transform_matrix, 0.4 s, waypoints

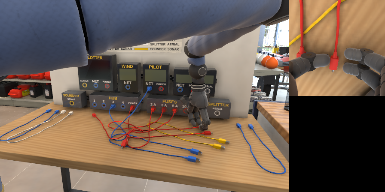R 820 -542 7, 4 -9 -100, 89 46 -1, 24, tips 0 -24 159, 15 22 160, -15 22 160. Base. Camera -103 -538 413, 93 26 -28, 27 -96 0
matrix: -0.461 0.886 0.037 0.820 0.882 0.463 -0.085 -0.542 -0.093 -0.007 -0.996 0.007; gripper: 0.024; thumb: 0.000 -0.024 0.159; index: 0.015 0.022 0.160; middle: -0.015 0.022 0.160
base: 0.000 0.000 0.000

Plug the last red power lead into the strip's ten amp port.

matrix: -0.461 0.886 0.037 0.818 0.882 0.463 -0.085 -0.543 -0.093 -0.007 -0.996 0.005; gripper: 0.009; thumb: 0.000 -0.017 0.159; index: 0.015 0.014 0.160; middle: -0.015 0.014 0.160
